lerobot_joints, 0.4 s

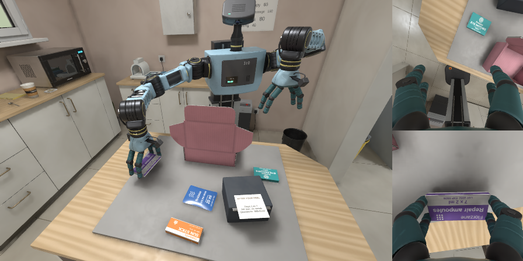R joints 74 61 -63 60 76 -97 30, 527 -515 957, 0 -1 -100, 83 -56 1, 104, tips 19 -59 131, 19 61 131, -19 61 131, -19 -59 132. L joints 117 5 -100 59 -64 98 -36, 520 3 1127, 0 0 -100, 0 -100 0, 112, tips 19 66 131, 19 -66 131, -19 -66 131, -19 66 131. Torso joints 689. Base. Camera 1057 -396 1420, -83 12 -54, 18 98 -4
{"right_j1.pos": 74.2, "right_j2.pos": 61.1, "right_j3.pos": -62.9, "right_j4.pos": 59.9, "right_j5.pos": 76.1, "right_j6.pos": -97.1, "right_j7.pos": 30.5, "right_grip.pos": 93, "right_thumb_x.pos": 18.7, "right_thumb_y.pos": -59.4, "right_thumb_z.pos": 131.1, "right_index_x.pos": 18.6, "right_index_y.pos": 60.7, "right_index_z.pos": 131.2, "right_middle_x.pos": -18.6, "right_middle_y.pos": 61.2, "right_middle_z.pos": 131.3, "right_ring_x.pos": -18.6, "right_ring_y.pos": -59.2, "right_ring_z.pos": 131.8, "left_j1.pos": 116.6, "left_j2.pos": 4.8, "left_j3.pos": -99.5, "left_j4.pos": 59.0, "left_j5.pos": -63.7, "left_j6.pos": 97.7, "left_j7.pos": -36.3, "left_grip.pos": 100, "left_thumb_x.pos": 18.6, "left_thumb_y.pos": 66.1, "left_thumb_z.pos": 131.0, "left_index_x.pos": 18.6, "left_index_y.pos": -66.1, "left_index_z.pos": 131.0, "left_middle_x.pos": -18.6, "left_middle_y.pos": -66.1, "left_middle_z.pos": 131.0, "left_ring_x.pos": -18.6, "left_ring_y.pos": 66.1, "left_ring_z.pos": 131.0, "t1.pos": 689.2, "forward.pos": 0.0, "left.pos": 0.0, "turn_left.pos": 0.0}

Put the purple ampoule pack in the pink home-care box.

{"right_j1.pos": 79.9, "right_j2.pos": 72.5, "right_j3.pos": -57.8, "right_j4.pos": 76.7, "right_j5.pos": 80.7, "right_j6.pos": -106.3, "right_j7.pos": -0.6, "right_grip.pos": 80, "right_thumb_x.pos": 18.7, "right_thumb_y.pos": -44.1, "right_thumb_z.pos": 133.8, "right_index_x.pos": 18.6, "right_index_y.pos": 38.3, "right_index_z.pos": 134.8, "right_middle_x.pos": -18.6, "right_middle_y.pos": 37.8, "right_middle_z.pos": 135.4, "right_ring_x.pos": -18.6, "right_ring_y.pos": -38.5, "right_ring_z.pos": 135.0, "left_j1.pos": 116.6, "left_j2.pos": 4.9, "left_j3.pos": -99.5, "left_j4.pos": 59.0, "left_j5.pos": -63.7, "left_j6.pos": 97.7, "left_j7.pos": -36.3, "left_grip.pos": 100, "left_thumb_x.pos": 18.6, "left_thumb_y.pos": 66.1, "left_thumb_z.pos": 131.0, "left_index_x.pos": 18.6, "left_index_y.pos": -66.1, "left_index_z.pos": 131.0, "left_middle_x.pos": -18.6, "left_middle_y.pos": -66.1, "left_middle_z.pos": 131.0, "left_ring_x.pos": -18.6, "left_ring_y.pos": 66.1, "left_ring_z.pos": 131.0, "t1.pos": 689.2, "forward.pos": 0.0, "left.pos": 0.0, "turn_left.pos": 0.0}
